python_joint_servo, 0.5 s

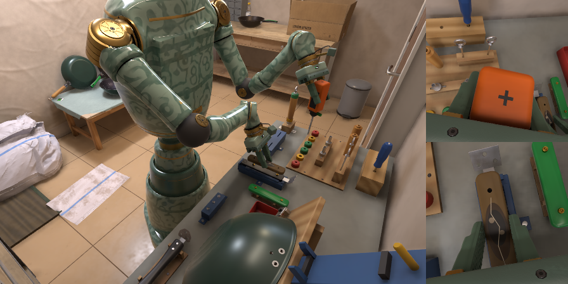R joints 61 1 -100 86 55 -99 -53, 430 59 81, 49 -2 -87, 0 -100 2, 31. L joints 30 4 5 120 149 135 -65, 528 235 301, 60 -23 -77, -35 -94 1, 42. Torso joints 357. Base. Camera 667 -635 700, -46 66 -60, 82 57 0
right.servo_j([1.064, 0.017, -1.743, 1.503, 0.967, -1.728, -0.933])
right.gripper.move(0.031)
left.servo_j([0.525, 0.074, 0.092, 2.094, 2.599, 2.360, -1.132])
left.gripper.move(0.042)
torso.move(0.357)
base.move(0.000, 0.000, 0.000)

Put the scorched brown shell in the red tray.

right.servo_j([1.136, 0.187, -1.694, 1.608, 1.003, -1.675, -1.041])
right.gripper.move(0.023)
left.servo_j([0.526, 0.076, 0.091, 2.096, 2.598, 2.365, -1.131])
left.gripper.move(0.032)
